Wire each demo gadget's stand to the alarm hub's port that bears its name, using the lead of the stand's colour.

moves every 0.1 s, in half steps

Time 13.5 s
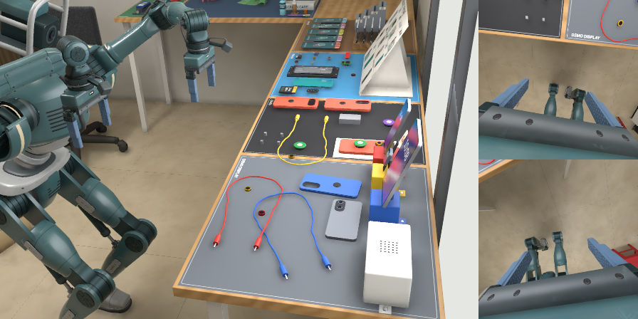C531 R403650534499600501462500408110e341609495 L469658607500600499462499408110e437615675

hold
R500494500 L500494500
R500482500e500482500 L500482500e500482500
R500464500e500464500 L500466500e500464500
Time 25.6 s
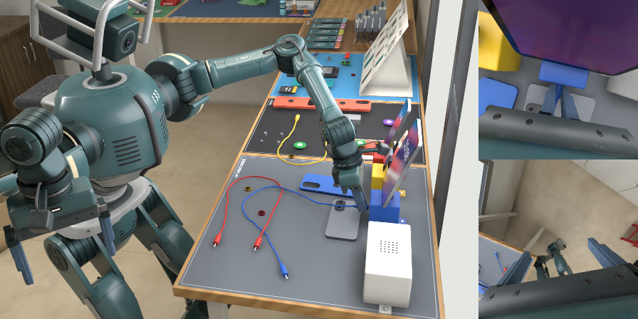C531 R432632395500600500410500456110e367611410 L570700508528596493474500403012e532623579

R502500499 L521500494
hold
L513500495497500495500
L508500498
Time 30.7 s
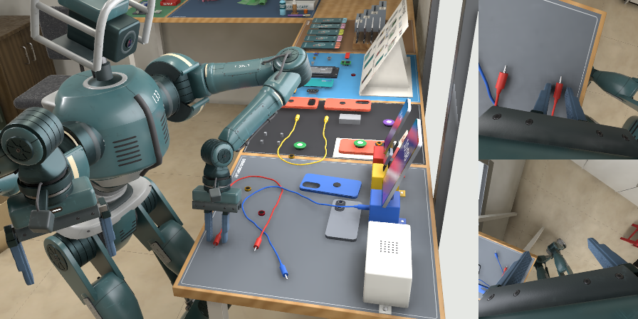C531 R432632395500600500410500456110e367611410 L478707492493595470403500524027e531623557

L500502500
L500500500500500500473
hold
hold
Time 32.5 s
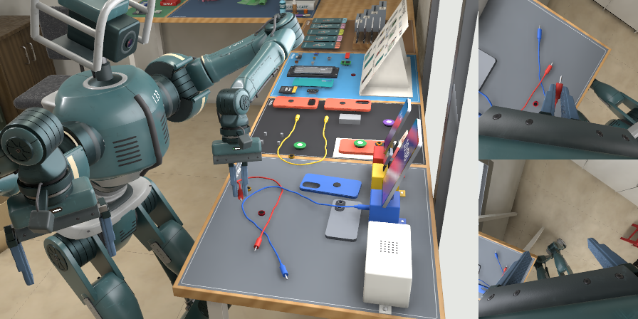C531 R432632395500600500410500456110e367611410 L496674497502595469400500494011e528607578

L559410524502468499500
L552424541505464502500
L545436562510460502500
L538450584514458502500e474488569
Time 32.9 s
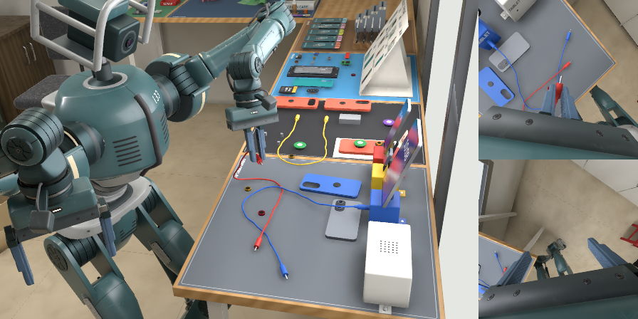C531 R432632394500600500410500456110e367611410 L507658509509597476406500466011e524603592

L530460599516456505500e472498577
L525466608518454509500e472512579
L524468611518454509500e473522576
L524468611516454510500e473530572
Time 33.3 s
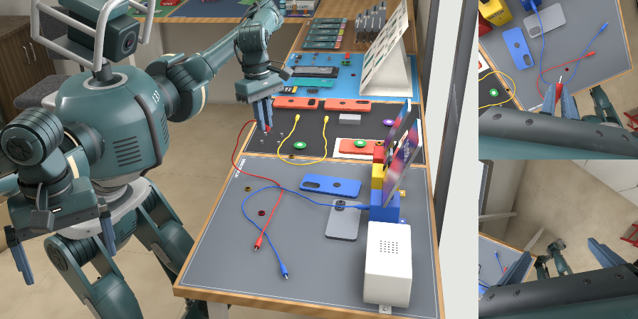C531 R432632395500600500410500456110e367611410 L511651530508599488421499439011e517606610

L527468607514454511500e473538567
L537476600512458510500e473544563
L550488591507462505500
L570502577500468496500
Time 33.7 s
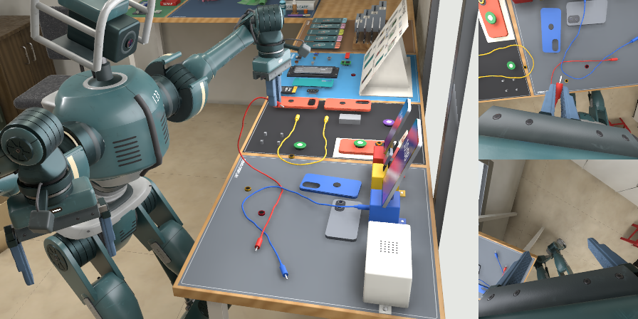C531 R432632395500600500410500456110e367611410 L521645554503600497446499416011e511616624

L587516566496474488500
L598524556494478483500
L603530549493482481500
L600536544493484481500
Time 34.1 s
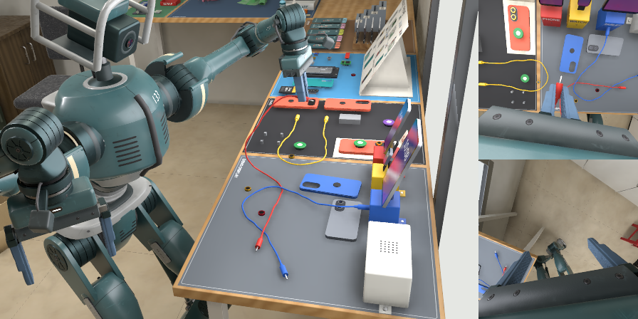C531 R432632395500600500410500456110e367611410 L542650567515599492460499408011e506628632

L593546534493484481500
L581562513496486484500
L568576497499490489500
L558586482498494492500
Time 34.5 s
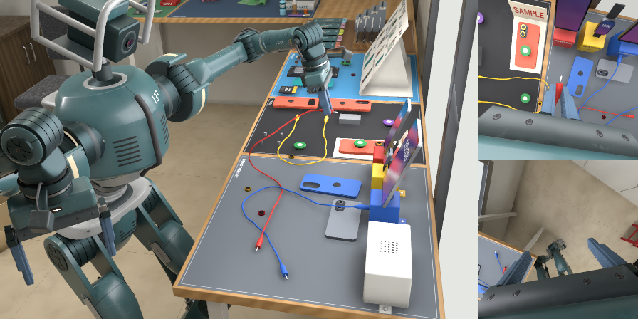C531 R432632394500600500410500456110e367611410 L558665569524597492469500405011e505634634

L552594474499494494500
L548598471500494496500
L548598471500496496500
L545592473500496496500
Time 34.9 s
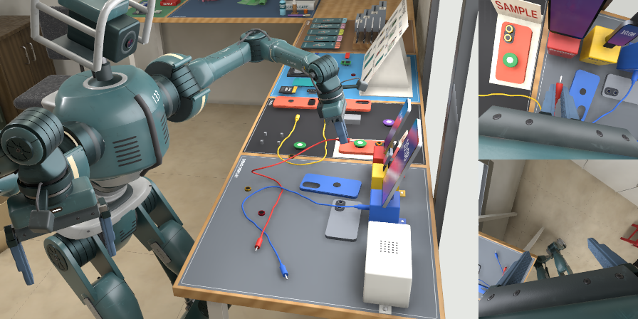C531 R432632395500600500410500456110e367611410 L569685564527596493473500404011e509632630

L539584476498496496500
L531568482498498496500
L523552488
L514532493
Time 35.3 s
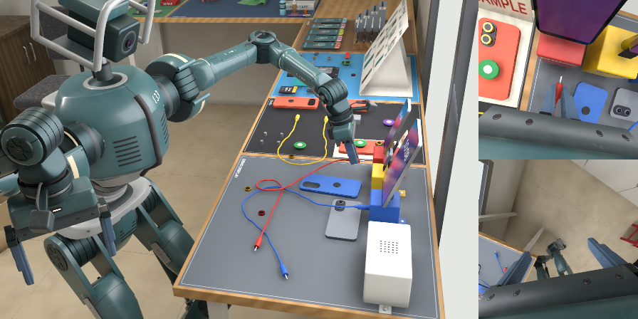C531 R432632395500600500410500456110e367611410 L575698560529595492475500403011e515631624

L507514496
L503506496
hold
hold
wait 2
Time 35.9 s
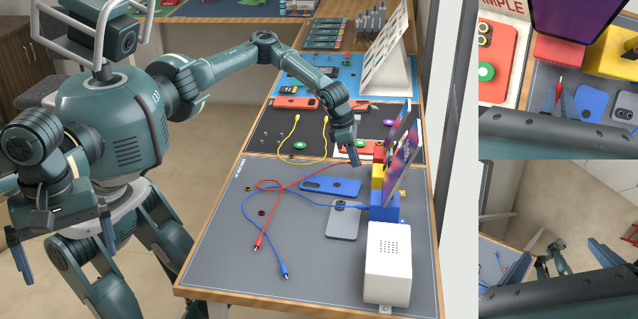C531 R432632395500600500410500456110e367611410 L576700560529595492475500403011e515631623

L505498511
L512498519
L513500513
L513500504
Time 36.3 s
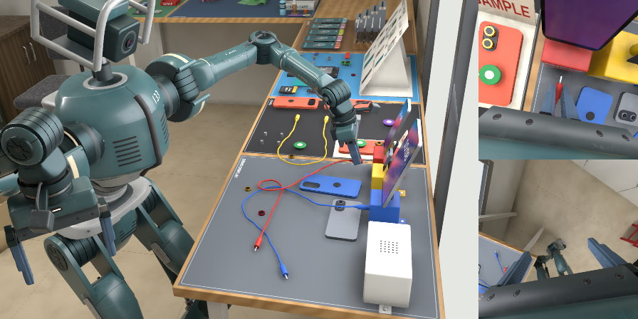C531 R432632395500600500410500456110e367611410 L577700563529595492475500403011e515632624

L513498500
L513500495
L513500495
L513500495
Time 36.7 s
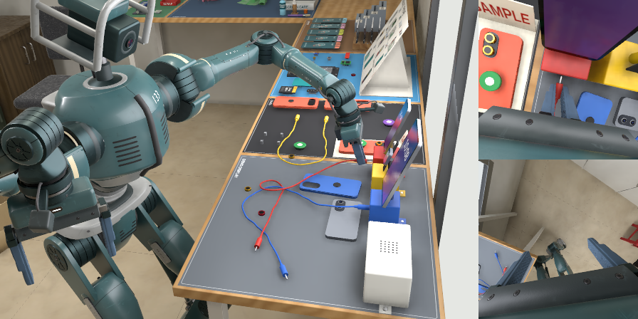C531 R432632395500600500410500456110e367611410 L581699562529595492475500403011e516631622

L516500496
L521500494
L528498493
L528498493
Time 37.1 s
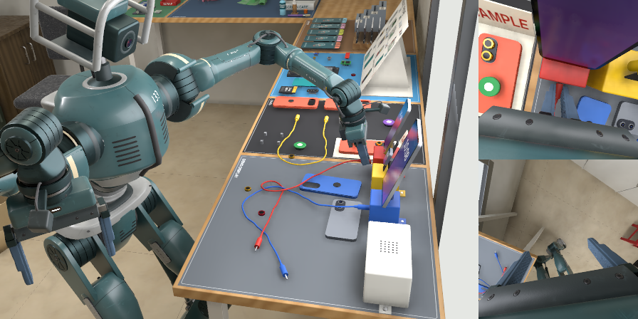C531 R431632395500600500410500456110e367611410 L583700561527596493475500403011e518631619

L526500494
hold
L513500498
L506500499
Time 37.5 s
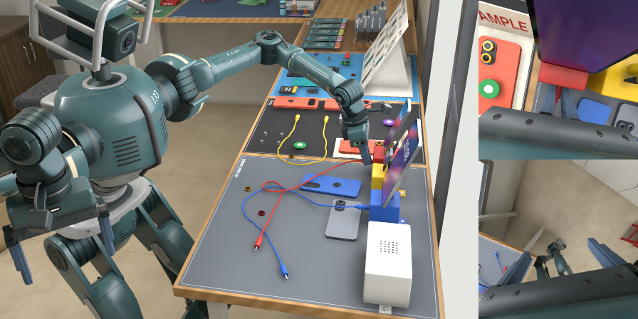C531 R431632395500600500410500456110e367611410 L584700561527596493475500403011e519631619

L503498501
L500498500
hold
hold
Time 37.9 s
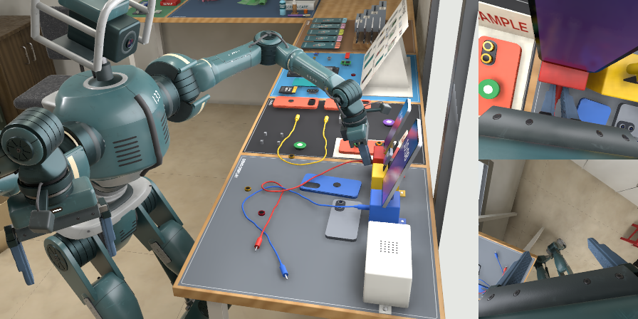C531 R432632395500600500410500456110e367611410 L584700561529595492475500403011e518631620

L500498500
hold
hold
L500498500499500498516
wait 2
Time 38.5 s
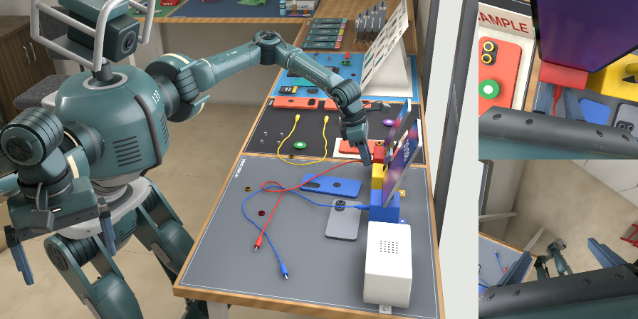C531 R432632395500600500410500456110e367611410 L584699561530595492475500403027e518631620

hold
L498496501
L496488500
L487476493500504500500
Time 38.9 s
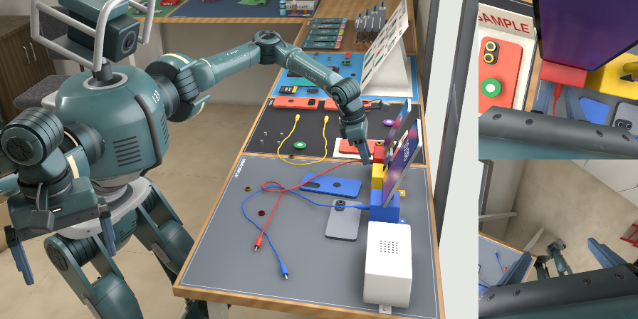C531 R432632395500600500410500456110e367611410 L583697561530595492474500403027e518631620

L476462483500510500500
L460456469500518500500
L441464454501528502500e496490504
L427476440501538502500e499484498
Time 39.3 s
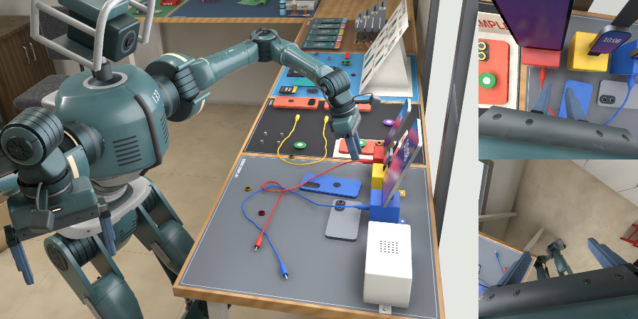C531 R432632395500600500410500456110e367611410 L575690554528595488461500408027e516629622

L422488430500542500500e504488494
L419498424500544500500
L418502425500544500500
L418500425500544500500
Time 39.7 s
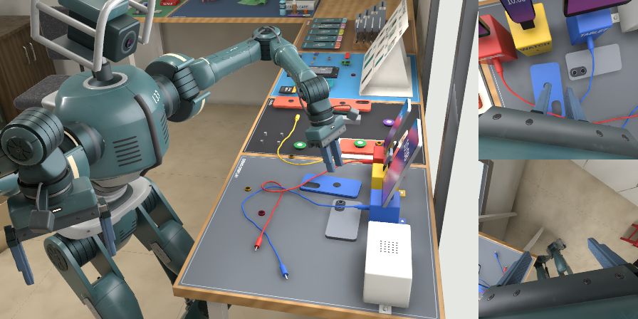C531 R432632395500600500410500456110e367611410 L555688536522595479430501428027e518627619

L416500426500544500500
L418500425498544501500e523480457
L418502425499544503500e525476447
L418500425501544502500e528482439
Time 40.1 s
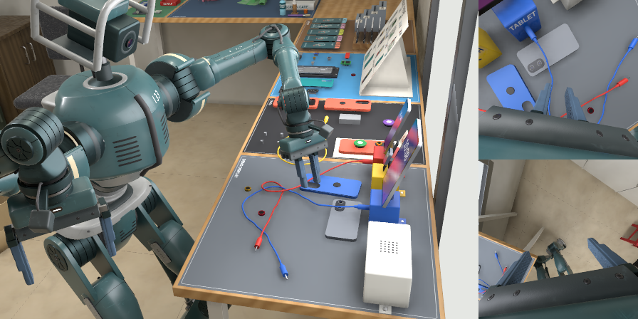C531 R432632395500600500410500456110e367611410 L536689519514595473410500456027e524623609

L416500426500544500500e526482436
L417500428498544501500e522480428
L417498428498544501500
L419502429500544500500
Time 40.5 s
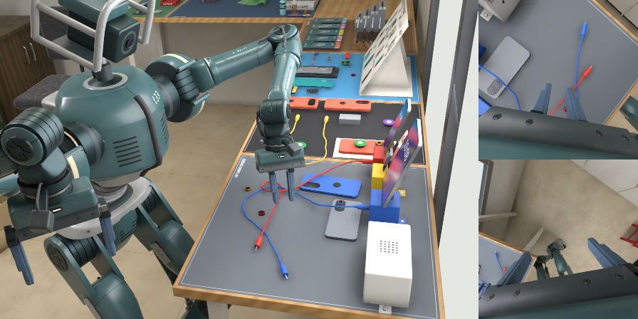C531 R432632395500600500410500456110e367611410 L518688502504595470401501489027e529619593

L424510433500542500500
L435518441498536501500
L447526453499528503500e505508430
R500500500 L463528467499520503500e502504450
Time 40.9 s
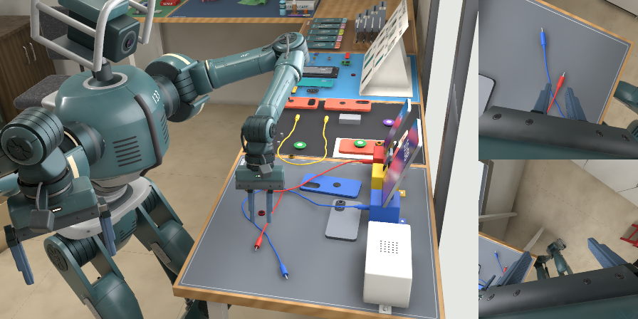C531 R432632395500600500410500456110e367611410 L504693489495595470401500514027e532620575

L479522481500510500500e503506474
L492514493499504498500
L498506496
L499504498
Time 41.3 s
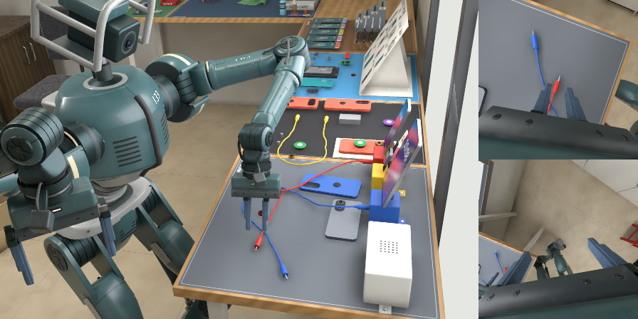C531 R432632394500600500410500456110e367611410 L502696488495595470402500518027e532621571

hold
hold
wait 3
L501512502500502500494
L503528501
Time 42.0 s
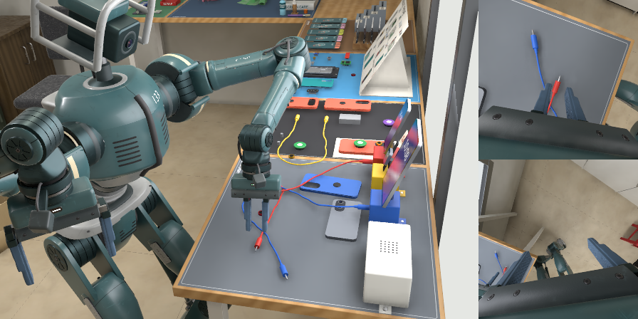C531 R432632394500600500410500456110e367611410 L502697488495595470402500518022e532622571

L502542499
L502548499
L500536500
L500520500
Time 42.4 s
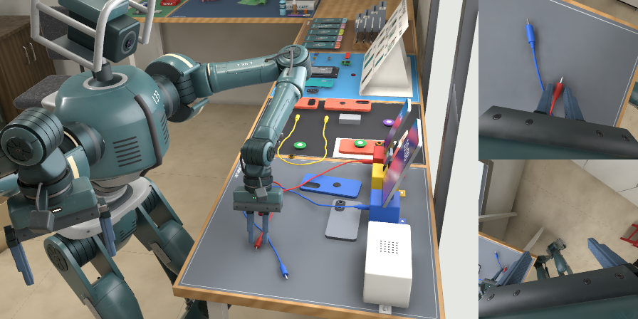C531 R432632394500600500410500456110e367611410 L503706487495595470402500518021e533627569

L500510500
L500506500
hold
L500502500501500502478
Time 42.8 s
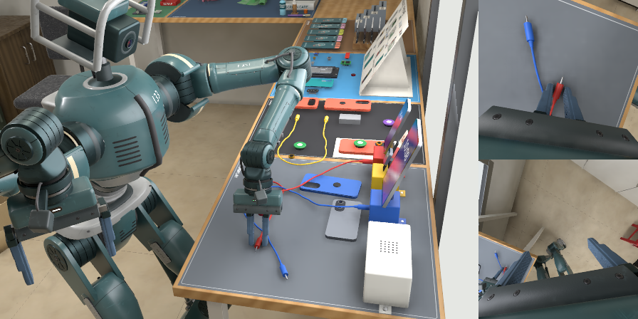C531 R432632394500600500410500456110e367611410 L503707487495595470402500518021e533627569

hold
hold
hold
hold
hold
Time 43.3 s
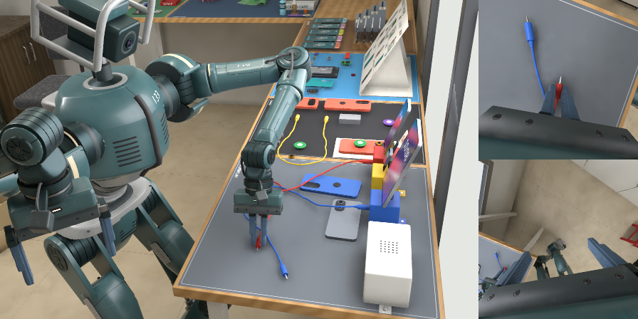C531 R432632394500600500410500456110e367611410 L503707487494595470402500518012e533627569

L500494500
L503480501500496500500
L515454499500484500500
L526434498500472500500e495460516
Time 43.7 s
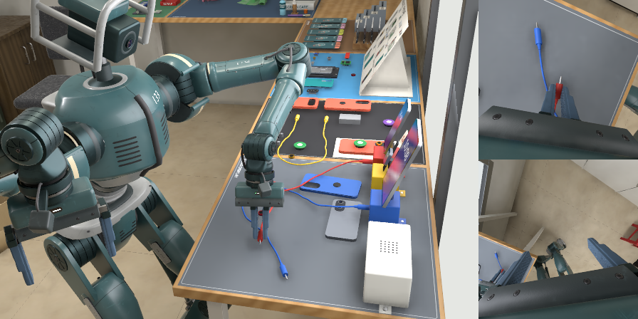C531 R432632394500600500410500456110e367611410 L504702487496595470401500513012e533625570

L538426496500458500500e491454513
L549426491499448498500e490454512
L557442480499442498500
L559464470500438500500
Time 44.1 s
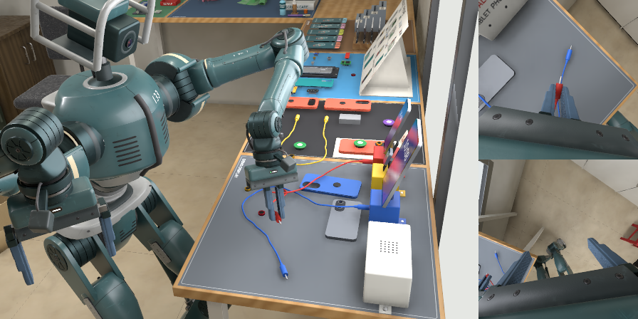C531 R432632395500600500410500456110e367611410 L516686484509595470405500470012e531616572

L562482462500436500500
L562492455500438500500
L562500453499438498500
L562506453499438498500
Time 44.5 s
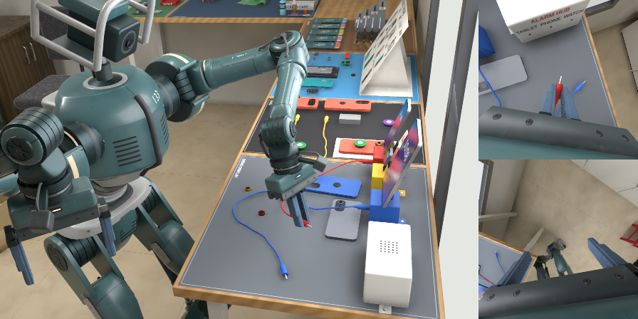C531 R432632394500600500410500456110e367611410 L528684476521595477426500433012e529614561

L562518449499442498500e485506429
L562532444500446500500
L559544443500452500500
L554552448499458498500
